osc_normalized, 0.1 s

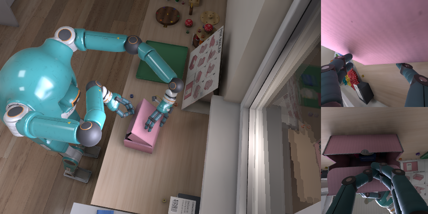R 444 26 948, 69 5 -72, -4 100 4, 0, tips 0 1 141, 12 0 145, -12 0 144. L 578 -3 926, -25 -61 -75, 42 63 -66, 100, tips 0 59 145, 12 -58 147, -12 -58 147. Base. Camera 725 -656 2234, -10 50 -86, 97 24 3

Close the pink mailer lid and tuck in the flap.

[0.002, -0.001, -0.009, 0.004, 0.022, -0.007, 1.00, 0.000, 0.000, 0.000, 0.000, 0.000, 0.000, 0.000, 0.000, 0.000, -0.001, 0.000, -0.004, 0.018, -0.015, -0.010, -0.57, 0.000, 0.000, 0.000, 0.000, 0.000, 0.000, 0.000, 0.000, 0.000, 0.000, 0.000, 0.000]
